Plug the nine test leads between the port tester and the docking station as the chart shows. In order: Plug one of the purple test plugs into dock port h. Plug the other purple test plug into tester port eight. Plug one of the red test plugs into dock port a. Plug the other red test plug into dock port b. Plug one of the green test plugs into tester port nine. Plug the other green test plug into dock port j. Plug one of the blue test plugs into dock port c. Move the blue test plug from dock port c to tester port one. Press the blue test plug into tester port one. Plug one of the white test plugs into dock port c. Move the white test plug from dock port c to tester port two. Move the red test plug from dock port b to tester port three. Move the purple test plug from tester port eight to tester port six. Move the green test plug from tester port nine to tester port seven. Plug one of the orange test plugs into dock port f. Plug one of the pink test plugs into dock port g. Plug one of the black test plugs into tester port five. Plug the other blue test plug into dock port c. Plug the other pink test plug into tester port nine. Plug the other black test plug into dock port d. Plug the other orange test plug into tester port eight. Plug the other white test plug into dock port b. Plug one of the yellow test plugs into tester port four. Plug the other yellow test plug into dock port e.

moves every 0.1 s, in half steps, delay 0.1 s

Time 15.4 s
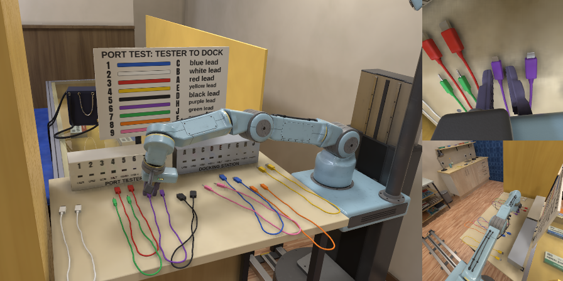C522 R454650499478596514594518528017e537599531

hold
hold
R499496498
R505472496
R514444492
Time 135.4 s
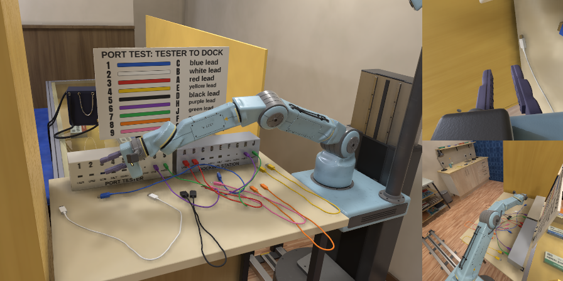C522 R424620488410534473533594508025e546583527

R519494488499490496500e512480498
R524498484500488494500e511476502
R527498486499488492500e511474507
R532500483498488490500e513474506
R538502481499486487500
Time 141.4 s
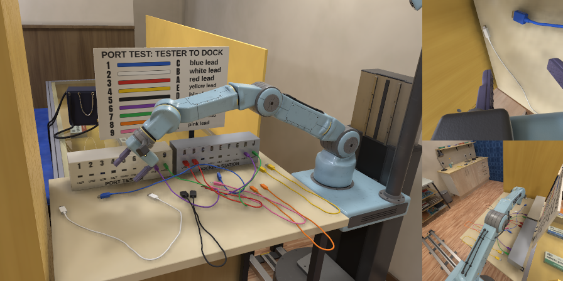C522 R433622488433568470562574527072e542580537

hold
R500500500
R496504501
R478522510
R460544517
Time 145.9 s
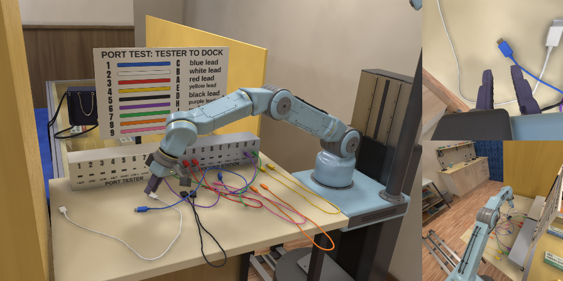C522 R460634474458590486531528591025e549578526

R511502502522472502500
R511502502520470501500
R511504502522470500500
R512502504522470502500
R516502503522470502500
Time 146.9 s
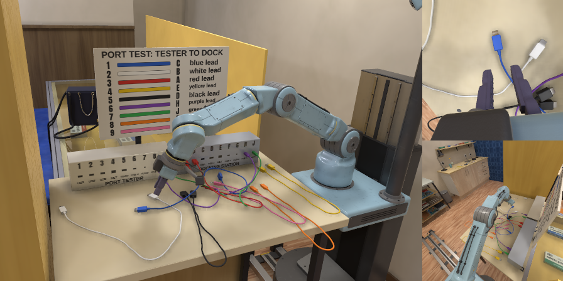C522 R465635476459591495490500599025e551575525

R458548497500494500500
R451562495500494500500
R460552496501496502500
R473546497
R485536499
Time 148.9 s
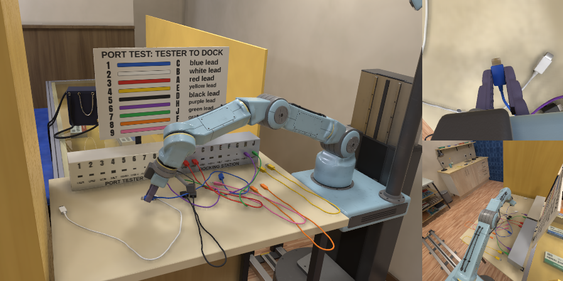C522 R461636476458591499497500600016e549581524

R561450526500538500500e553420499
R562472534499538498500e554428501
R563486536499536498500e550440502
R562494539500538500500
R558496544500538500500
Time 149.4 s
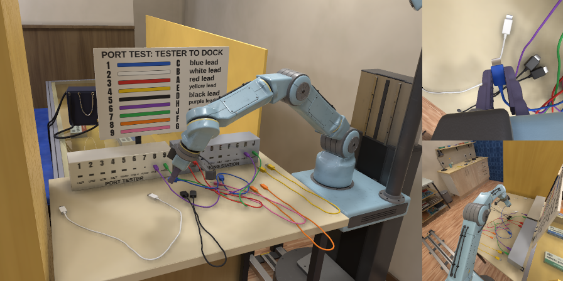C522 R478628485460591513532501595016e563562524

R550498547501536497500
R545502551501538497500
R541506557500538500500
R538508560500538500500
R533506564500536500500
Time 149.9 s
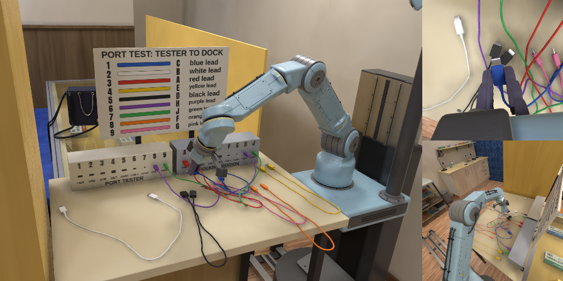C522 R490629500467591526562500578016e572553527

R531510565499536498500
R531510570499536498500
R531512576500538500500
R531518582500538500500
R526522586502534499500
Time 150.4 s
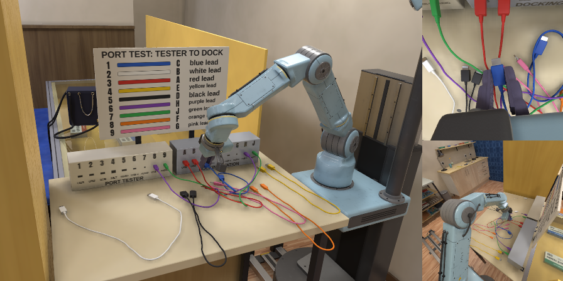C522 R498632520478591535585501552016e576547531

R509530580501526497500
R494536564499516498500
R487530550500508500500
R489514534
R493504520
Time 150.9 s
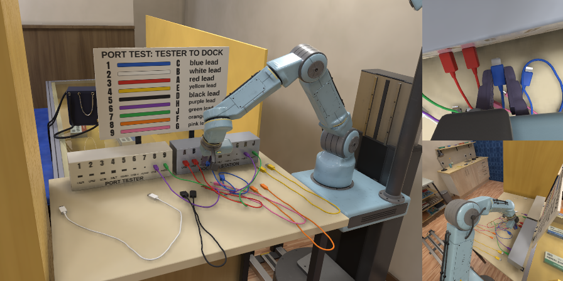C522 R497639536483591538592500540016e572548535

hold
hold
hold
hold
hold
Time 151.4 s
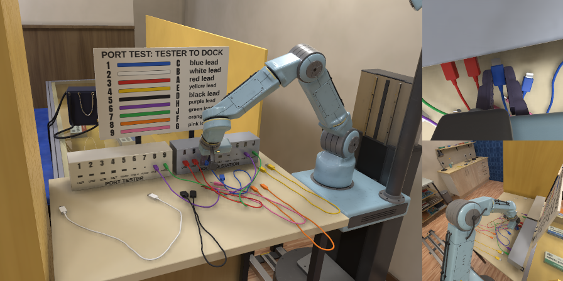C522 R497640537483591538592500540016e572548535

hold
hold
R499500503508498503500
R500498504515498505500
R500498504
R498500507
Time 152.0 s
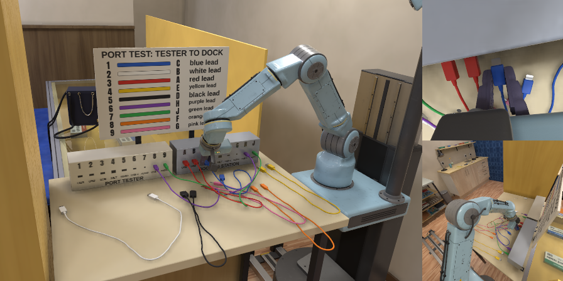C522 R497639538481588544591500541016e573549532

R495500510
R495500510
R494500513
R495500515
R493500515
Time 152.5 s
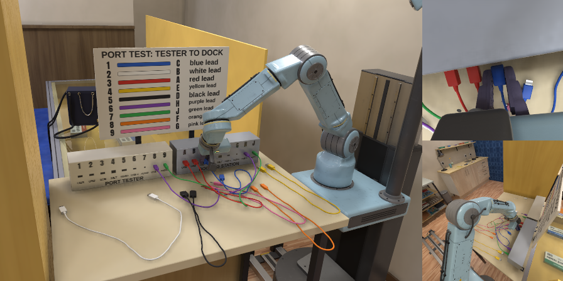C522 R496639540481588544591499541016e572549533

R492500518
R491500516
R494500513
R498500501
R502500495
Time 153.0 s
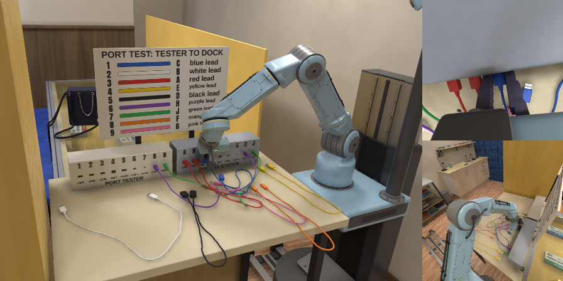C522 R495639542481588543591499541016e571549534

R502500493
hold
R502500495500500500500
hold
R502500495500500500515
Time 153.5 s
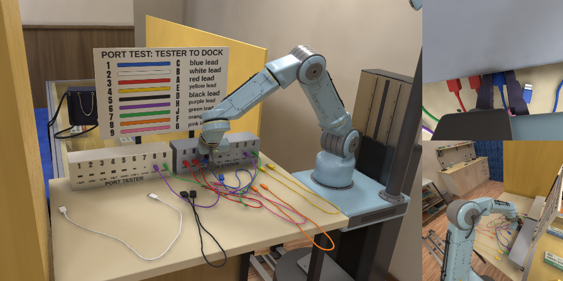C522 R495639542481587544591500541016e572549533

R502500495500500500505
hold
R500500500
hold
R497500499
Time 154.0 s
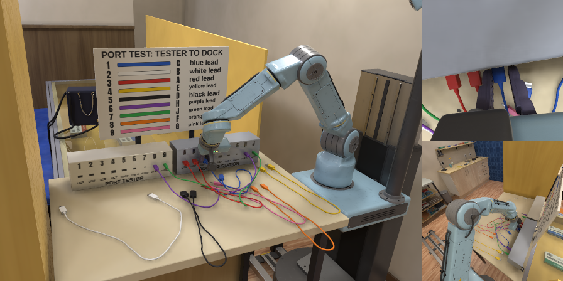C522 R496639541481587544591500541021e572549533

R497496497498498501500
R502490493494492507500
R505484492489486515500
R507486491484482521500
R508490493481480524500
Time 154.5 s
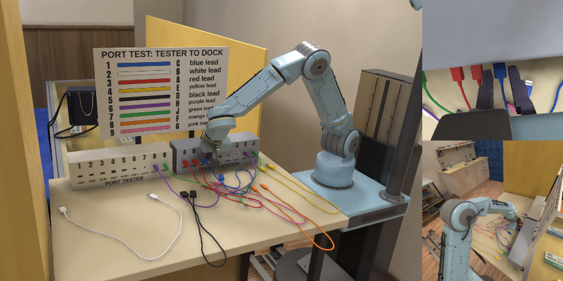C522 R496637539468588535587512549021e577544536

R508494493479480525500
R509494495478482526500
R507494495477484524500
R507494495476484522500
R509494495474488523500
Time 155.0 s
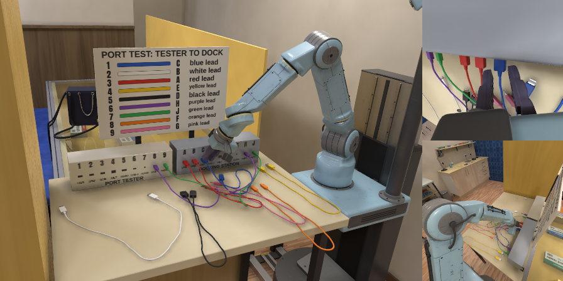C522 R498635538445583510572541556021e586537542

R509496495473492525500
R509496495473496525500
R507498495472500523500
R507496497471504524500e508510465
R507498497473508525500e505514462
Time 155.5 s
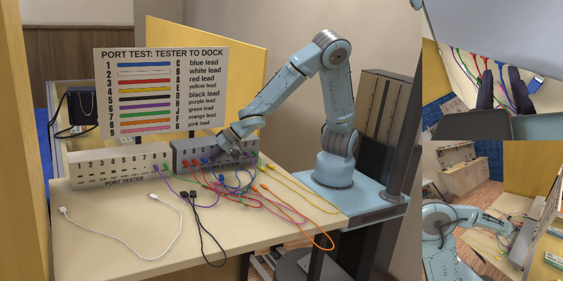C522 R500634537427568488558569542021e591538536

R507500497475510524500e501518463
R507502502475514524500e497522463
R505504502478518526500
R504506505479520525500
R501506504481520524500
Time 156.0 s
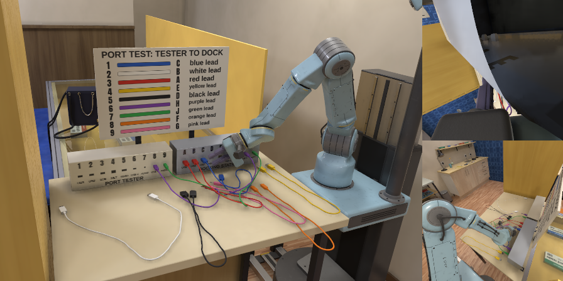C522 R502635537412546487544588517021e590544525

R497506503483520523500
R489508500486516520500
R483508500490510514500
R487506501
hold
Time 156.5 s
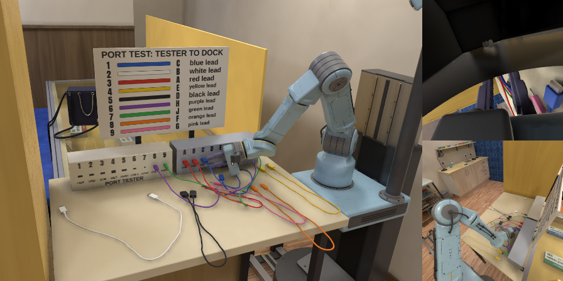C522 R499637537405532494532595502021e585552516

R500500500
hold
R500500500500502500500
R501502502500510500500
R501504504500516500500
R500506504500512500500
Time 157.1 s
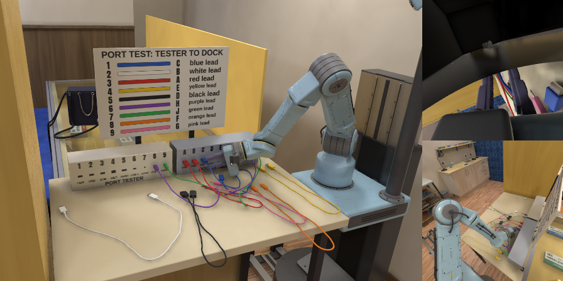C522 R500637538405532499532595501021e587553514

R500506504
hold
R500502500
hold
hold
R500502500500500500479
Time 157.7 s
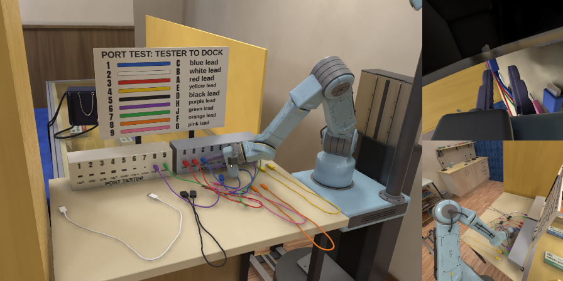C522 R499638538405532502532595499021e587554513

hold
hold
hold
hold
hold
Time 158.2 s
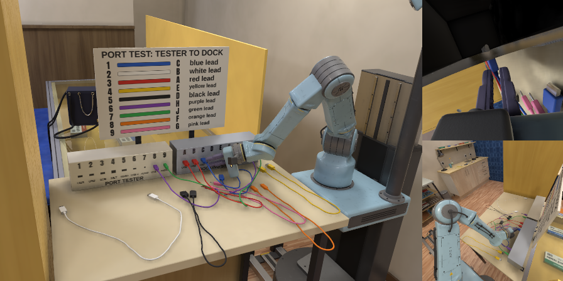C522 R499638538405532502532595499010e587554513

hold
hold
R501500497
R502500495
R505502490
R505502485
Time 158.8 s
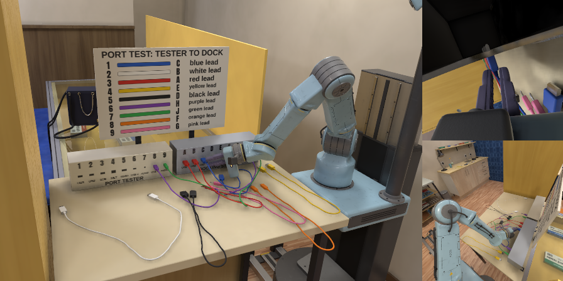C522 R500638538405531503531595499009e587554512

R507502480
R510498477
R512480470e533486498
R512456463e551468511
R505428468e560450529
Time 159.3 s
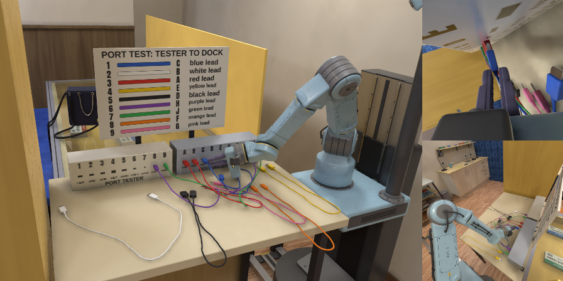C522 R502633532405532502532595500009e594551512

R499414468498498501500e564446540
R499402464e569448542
R499400464500498500500e571458540
R498400462500496500500e566466533
R498400462
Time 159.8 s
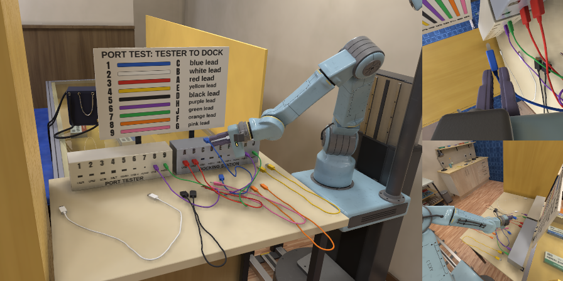C522 R501607523405532499532595500009e612538523

R494404462500498500500
R487406460500496500500
R475410458501496502500
R463418454501496502500
R447432452500496500500
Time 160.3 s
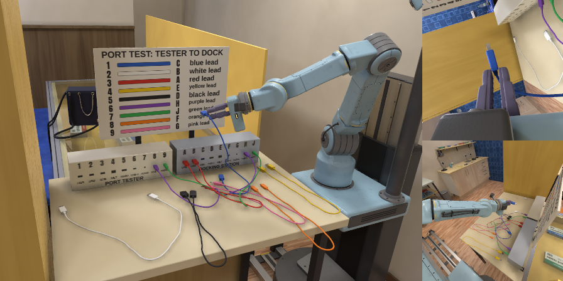C522 R496582511405532496532595501009e621538522

R434440455500496500500
R422458457501496502500
R413472456501494502500
R405490459500494500500
R403500464500496500500
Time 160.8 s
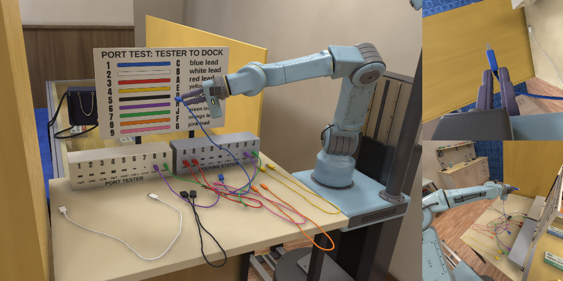C522 R474572499405532493532595502009e603546514

R404512466500494500500
R403520470
R403532477500496500500
R408546477501494502500
R411556487499494503500
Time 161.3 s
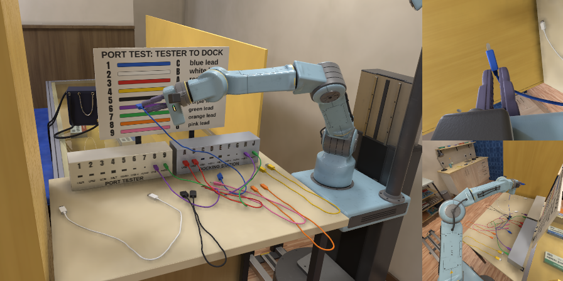C522 R448579491406532489532595504009e577561512

R420566492498494501500
R430576497
R437586503500496500500
R447590507
R452592514500496500500
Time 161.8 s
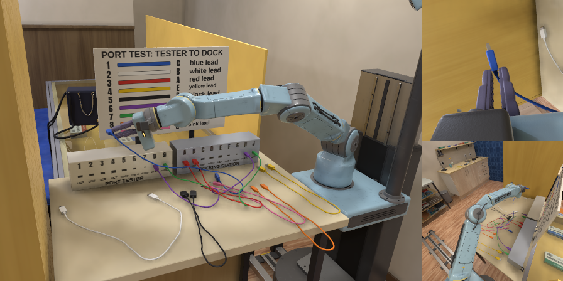C522 R430600490406532486532595505009e557578515

R454598513500496500500
R454596515499496503500
R456594513498496501500
R454590513500496500500
R455572506
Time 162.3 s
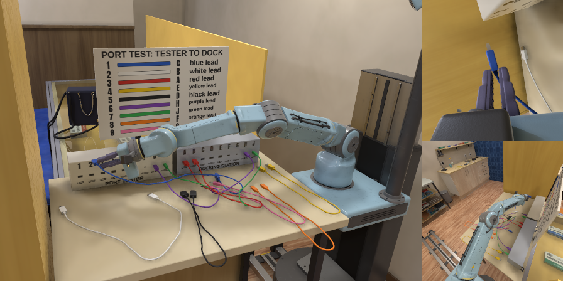C522 R417626494407532482531595505009e543595523

R458554501
R468542499
R478534504
R489516504
R496506501
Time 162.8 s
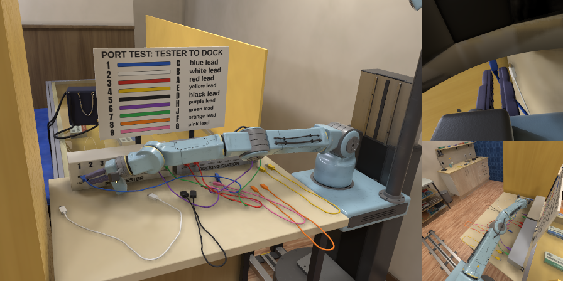C522 R409637495407532482531595506009e535616528

hold
hold
R496504506
R493510509
R493510509
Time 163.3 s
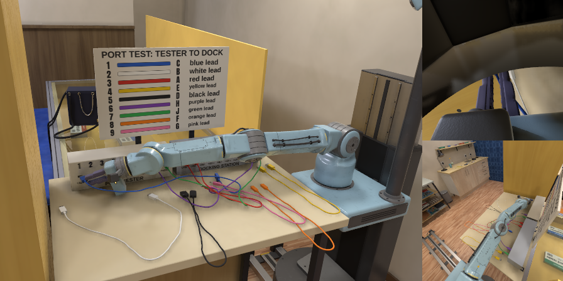C522 R409638496407532482531595506009e534618530

R494504507
R495500508
R495500508
R494500513
R493502515
